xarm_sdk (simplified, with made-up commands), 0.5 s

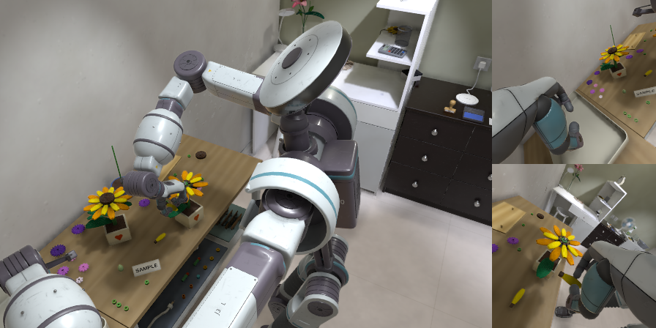R 476 -39 217, -5 -1 -100, -34 -94 2, 7, tips 24 37 133, 27 74 135, 9 54 88. L 602 440 352, 0 0 -100, -87 49 0, 14, tips 24 -34 133, 26 -82 135, 9 -54 93. Base. Camera -88 828 1271, 24 -73 -64, -95 -31 0
right.set_servo_cartesian([475.6, -39.0, 216.5, 178.7, 2.6, -20.2])
right.set_gripper_position(48)
right.move_thumb(24.1, 37.2, 133.1)
right.move_index(26.6, 74.4, 135.3)
right.move_middle(8.6, 54.1, 88.3)
left.set_servo_cartesian([601.7, 439.8, 351.6, 179.9, 0.0, -119.4])
left.set_gripper_position(100)
left.move_thumb(24.5, -33.9, 133.0)
left.move_index(25.7, -82.4, 135.0)
left.move_middle(8.8, -54.3, 93.0)
base.move(0.0, 0.0, 0.0)

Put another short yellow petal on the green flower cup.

right.set_servo_cartesian([455.3, -155.6, 245.1, 178.2, 3.7, -0.1])
right.set_gripper_position(33)
right.move_thumb(24.2, 38.9, 132.4)
right.move_index(26.5, 73.1, 134.8)
right.move_middle(8.5, 54.1, 88.7)
left.set_servo_cartesian([602.1, 439.0, 352.7, 179.9, 0.1, -119.4])
left.move_thumb(24.5, -33.8, 133.0)
left.move_index(25.6, -82.2, 134.9)
left.move_middle(8.8, -54.3, 93.2)
base.move(-0.1, 0.0, 0.0)
